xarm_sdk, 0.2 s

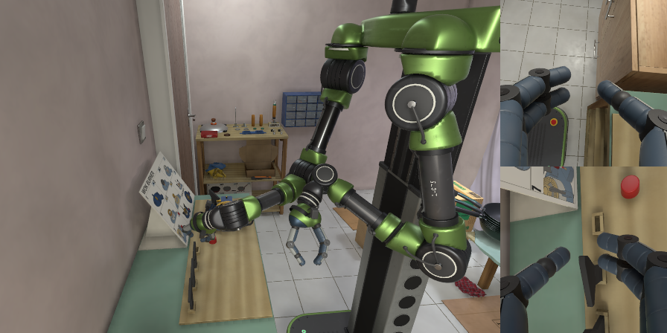R 617 -45 134, 27 -55 -79, -95 -4 -30, 26, tips 0 -22 145, 12 21 147, -12 21 147. L 293 221 231, 0 67 -74, 100 0 0, 26, tips 0 22 145, 12 -21 146, -12 -21 146. Base. Camera 519 831 784, -9 -91 -40, -99 10 0
right.set_servo_cartesian([616.8, -45.2, 133.8, -159.6, -32.1, -98.7])
right.set_gripper_position(175)
right.move_thumb(0.0, -21.9, 145.3)
right.move_index(11.5, 21.3, 147.0)
right.move_middle(-11.5, 21.1, 146.6)
left.set_servo_cartesian([292.7, 220.5, 230.7, 179.8, -41.9, 89.9])
left.set_gripper_position(174)
left.move_thumb(0.0, 22.3, 145.3)
left.move_index(11.5, -20.6, 146.4)
left.move_middle(-11.5, -20.6, 146.4)
base.move(0.0, 0.0, 0.0)

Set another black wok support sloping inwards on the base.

right.set_servo_cartesian([624.2, -23.3, 135.0, -175.0, -26.8, -92.6])
right.move_thumb(0.0, -21.6, 146.0)
right.move_index(11.5, 22.2, 146.9)
right.move_middle(-11.5, 20.6, 146.5)
left.set_servo_cartesian([292.7, 220.4, 230.8, 179.8, -42.0, 89.9])
left.set_gripper_position(176)
left.move_thumb(0.0, 22.7, 145.2)
left.move_index(11.5, -20.5, 146.3)
left.move_middle(-11.5, -20.5, 146.3)
base.move(0.0, 0.1, 0.0)
